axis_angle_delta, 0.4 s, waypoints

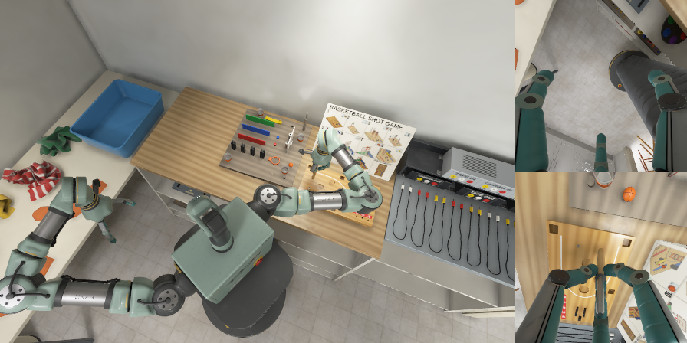R 57 -584 137, 0 0 -100, 6 -100 0, 10, tips 0 -14 146, 11 6 146, -10 6 146. L 399 212 329, 0 0 -100, 0 -100 0, 142, tips 0 82 147, 71 -41 147, -71 -41 147. Base. Camera -207 76 1277, 34 -34 -87, -71 -71 0

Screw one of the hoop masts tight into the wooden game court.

right position: 0.0 0.0 -0.5; rotation: -0.01 0.00 -1.00 17.2; gripper: 0.0; thumb: 0.0 1.6 -0.9; index: -2.0 -1.3 -1.4; middle: 1.9 -1.2 -1.3
left position: 0.0 0.1 0.0; rotation: -0.74 -0.67 0.09 0.1
base: 0.0 0.0 0.1
